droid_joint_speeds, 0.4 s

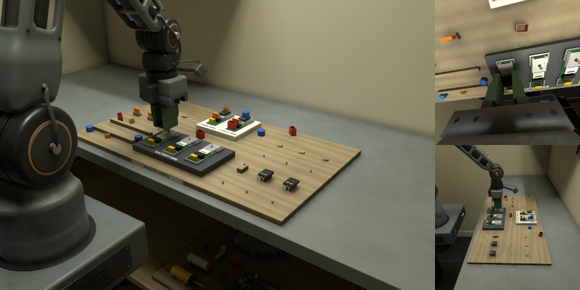R joints -10 12 123 0 44 13, 419 66 70, 0 0 -100, -5 -100 0, 19. Torso joints 462. Base. Camera -215 -549 426, 72 54 -43, 59 -81 -2

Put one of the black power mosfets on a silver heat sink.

[0.00, 0.04, 0.01, 0.00, -0.04, 0.00, 1.00, 0.000, 0.000, 0.000, 0.000]
